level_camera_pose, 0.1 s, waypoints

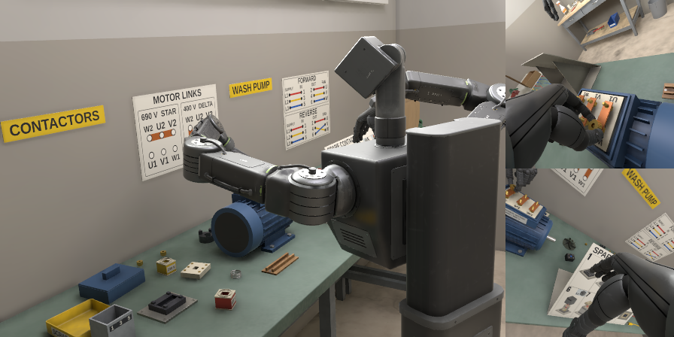R 326 297 1490, 0 100 0, -55 0 84, 81, tips 13 -10 103, 18 89 104, 3 90 105, -11 90 102, -24 88 86. L -48 400 1481, 0 100 0, -94 0 -35, 5, tips 14 -27 104, 13 -52 105, 5 -38 52, -8 -36 47, -18 -35 42. Base. Camera 599, -2 23 97, 100 7 0
R582574622500600500445500584081t500500500i500500500m500500500r500500500l500500500 L488600620500600500406500465005t500500500i500500500m500500500r500500500l500500500 B500500500

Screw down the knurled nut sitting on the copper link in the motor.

L488600620500600500415500447006t500501500i500499500m500500501r500501501l501501501 B500501500
